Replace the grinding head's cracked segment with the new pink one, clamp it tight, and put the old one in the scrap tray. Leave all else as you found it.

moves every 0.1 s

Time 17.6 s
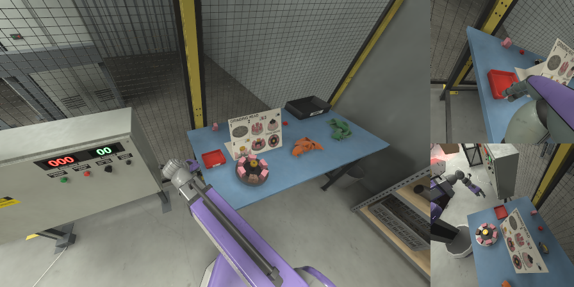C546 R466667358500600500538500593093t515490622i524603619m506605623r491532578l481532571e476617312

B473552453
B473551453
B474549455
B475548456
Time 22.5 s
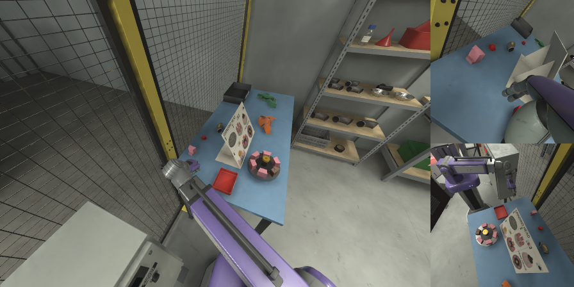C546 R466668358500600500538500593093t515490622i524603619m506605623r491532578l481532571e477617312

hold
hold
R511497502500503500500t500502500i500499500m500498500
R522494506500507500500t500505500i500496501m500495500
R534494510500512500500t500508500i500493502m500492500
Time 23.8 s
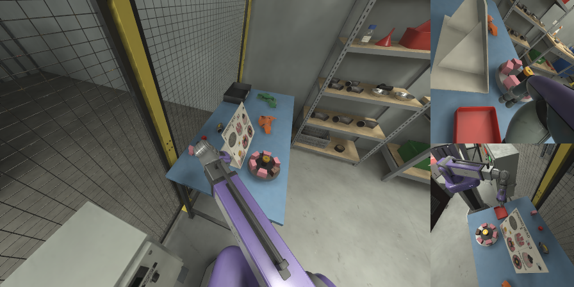C546 R511664371499600500590501544068t515506622i523588623m506589623r491532578l482532571e500615333

R552500515500529499500t500501500i501500500m500499500r500499500l500501500
R552500515500530499500
R551500515500529499500i500506499r500500501
R551500514500529499500m500501500
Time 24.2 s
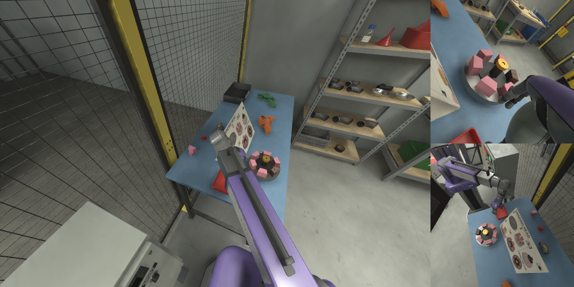C546 R531665377499600500600501507063t515509622i524587623m506588623r491531578l481533570e514615349

R551501514500528499500l501500501
R551502515500526499500
R551502515500525499500
R551502514500524499500
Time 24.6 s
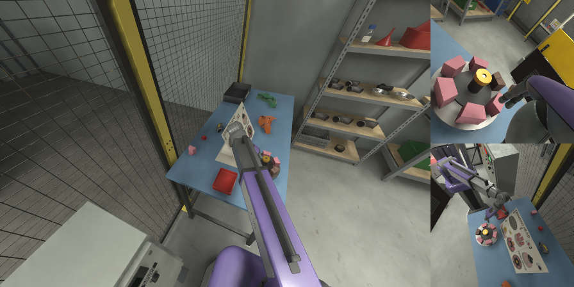C546 R555666384499600500593501463066t515507622i523588623m506588623r492531578l482532570e532616366

R550503513500523499500
R545504512500519500500
R539505511500515500500
R530507508500511499500
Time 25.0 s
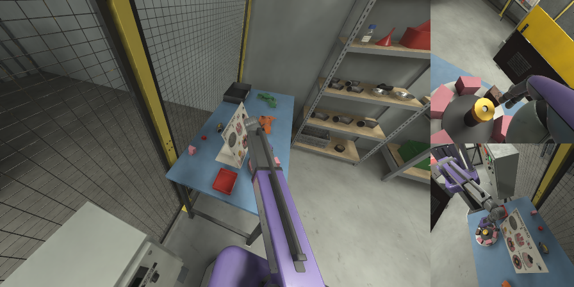C546 R574668390499600500578501438066t515507622i523588623m506588623r492531578l482532570e550617379

R519507504500507499500
R509504501
hold
hold
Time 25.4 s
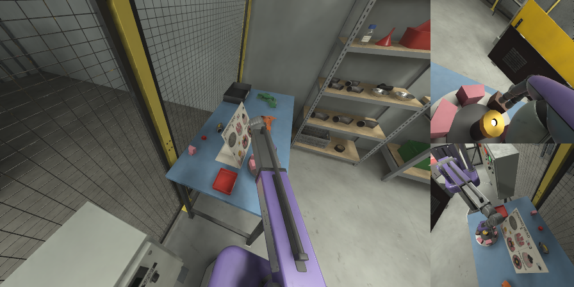C546 R579670392500600500574500433066t515507622i523588623m506588623r492531578l482532570e555620382

hold
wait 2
R501498498
hold
hold
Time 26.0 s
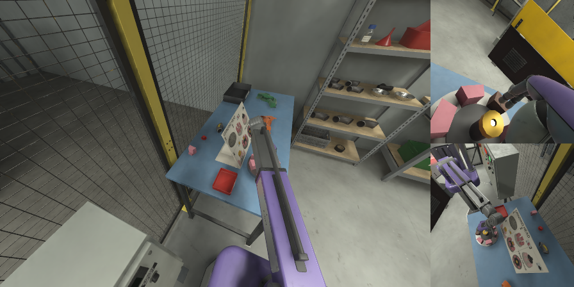C546 R579670391500600500574500433066t515507622i523588623m506588623r492531578l482532570e555619382

hold
R502505497t500504500i500494500m500497500
R504511495500499500500t500508500i500491500m500493500
R503514496t500511500i500489500m500490500
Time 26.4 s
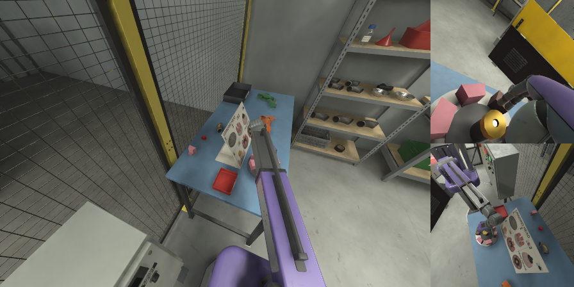C546 R580673390500600500575500434055t515512622i523581623m506583623r492531578l482532570e556622381

R502513498t500509500i500489500m500489500
R501508498t500506500i500489500m500489500
Rt500504500i500490500m500489500
R500499499t500493500i500501500m500494500
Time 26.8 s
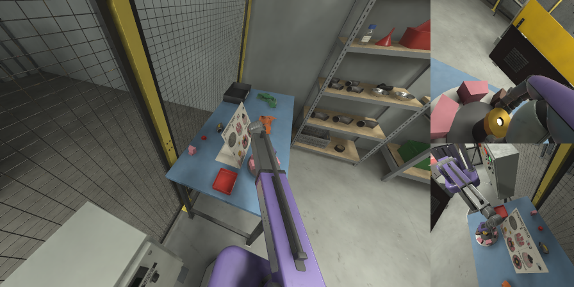C546 R580676390500600500575499434039t515518623i524572623m506572624r492531578l482532570e556625381

Rt500503498i499497499m500497498
Rt501519495i499489498m499489496r500499496l501499497
Rt503534488i498480495m499482492l501499496
Rt504535487i498479495m499480492r500499496l502499496
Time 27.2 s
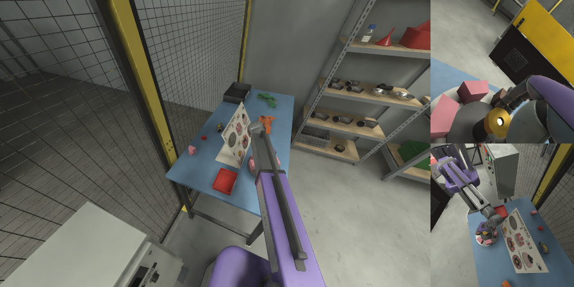C546 R580676390500600500575499434036t515520621i524571623m506571623r492530575l482532567e556625381

Rt504536486i497476494m500477491r500499496l502500496
Rr500499496l502500496
R500499499500499500500m499477491r500499496l501499496
R500499500500494500500t504536485r500499496l500499496
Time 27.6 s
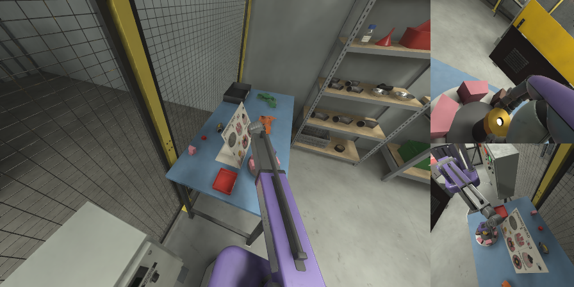C546 R580676390501600500576499435035t515520622i525570623m506570623r492529571l484531562e556625381

R500499500500487501500r500499496l500499496
R500499499501474501500m500478491r500499496
R500499499501462500500t503535486r500499496l500500498
R500499499500452500500
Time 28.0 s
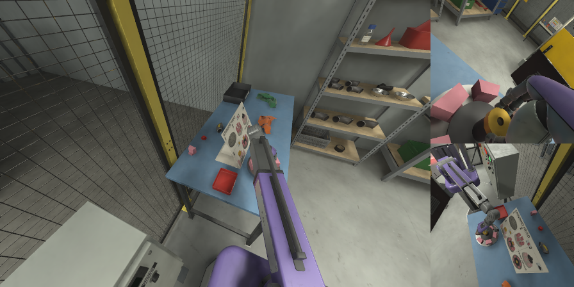C546 R580676390500600500596500473035t517520622i524570623m505570623r492528567l483530558e552625371

R500499499500451500500t502534487i497478494m500479492r500500497l500501499
R500499499501467500500
Rt501533487m501480492r500501498
Ri497479494m501481492r500501498
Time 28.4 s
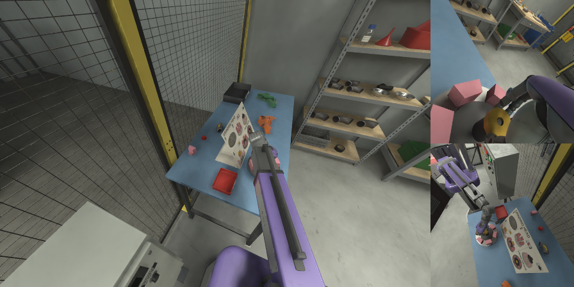C546 R580676390500600500599500511035t517520622i525570623m506570623r492528565l483531557e552625359

Rt501532488r500501498
R499499498t501525492i497484496m500485495
R494498498t500509498i499495499m500495498r500499500
R489497499t500499500i500501500m500501500r500500501
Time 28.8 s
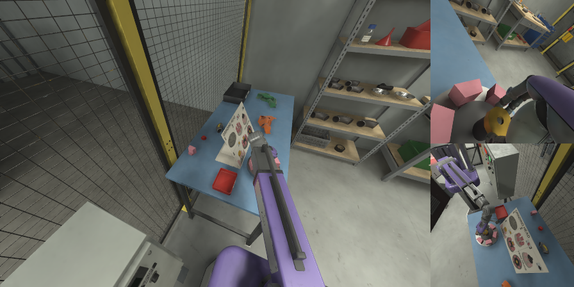C546 R579676390500600500599500511037t516522621i525574623m506574624r492528565l483531557e551625358

R490497507
R491497516t500496501i499496500m500496499
R486498520t500497500i499496499m500493498
R478499517t500496500i500501500m500492498
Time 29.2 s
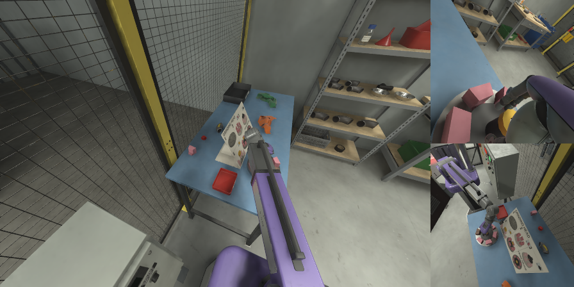C546 R576675396500600500599500511044t516519622i525572623m506583625r492529566l483531557e548624364

R476499500t500495500i500507500m500493498r500500503l500500503
R479498483t499498500i499506500m500493497r500500505l500500504
R490498474500500500500t499500500m499493498r499502509l500500509
R501498471t499502500m497495498l499501507
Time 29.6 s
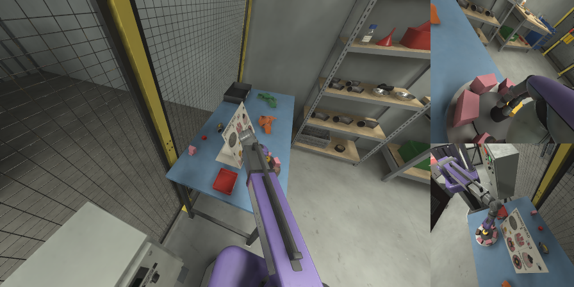C546 R568675391500600500599500513043t515516622i524578623m507569620r492530573l483531564e542624360

R506499473m498503501r499502505
R507500475m498507502r500501503l499501504
R515500476i499508501m499506502l500501505
R523500481i500511501m500504501r500500502
